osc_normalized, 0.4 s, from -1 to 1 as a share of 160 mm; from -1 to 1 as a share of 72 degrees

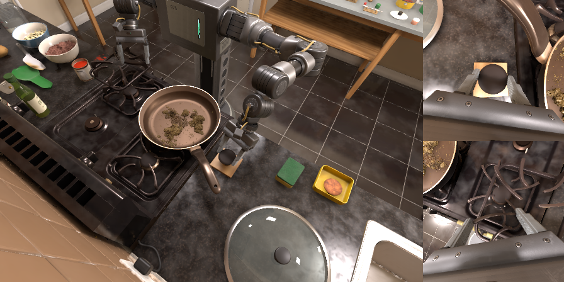R 456 -34 112, 39 25 -89, 53 -85 -1, 95. L 605 515 52, 53 -13 -84, -23 -97 0, 61. Camera 963 651 743, -46 -26 -85, -53 84 3

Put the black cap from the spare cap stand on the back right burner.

[0.000, 0.000, 0.000, 0.000, 0.000, 0.000, -0.45, 0.039, -0.156, 0.536, 0.000, 0.000, 0.000, 0.15]
